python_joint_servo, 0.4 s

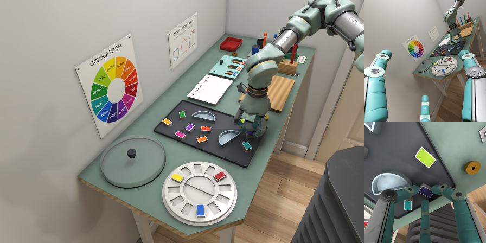R joints 19 96 -42 132 -125 83 25, 272 -431 837, 0 1 -100, -99 12 0, 31, tips 0 -24 146, 20 12 147, -20 12 146. L joints 22 40 -7 125 -92 69 -147, 425 106 1051, 23 -97 -7, -97 -22 -4, 142, tips 0 82 147, 71 -41 147, -71 -41 147. Torso joints 328. Base. Camera 476 229 1460, 4 -75 -66, -100 0 -6
right.servo_j([0.337, 1.667, -0.727, 2.311, -2.181, 1.444, 0.429])
right.gripper.move(0.031)
right.move_thumb(0.000, -0.024, 0.146)
right.move_index(0.020, 0.012, 0.147)
right.move_middle(-0.020, 0.012, 0.146)
left.servo_j([0.385, 0.690, -0.129, 2.178, -1.605, 1.196, -2.566])
left.gripper.move(0.142)
left.move_thumb(0.000, 0.082, 0.147)
left.move_index(0.071, -0.041, 0.147)
left.move_middle(-0.071, -0.041, 0.147)
torso.move(0.328)
base.move(0.000, 0.000, 0.000)

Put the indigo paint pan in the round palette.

right.servo_j([0.320, 1.646, -0.745, 2.299, -2.213, 1.426, 0.446])
right.gripper.move(0.020)
right.move_thumb(0.000, -0.017, 0.147)
right.move_index(0.015, 0.009, 0.147)
right.move_middle(-0.015, 0.009, 0.147)
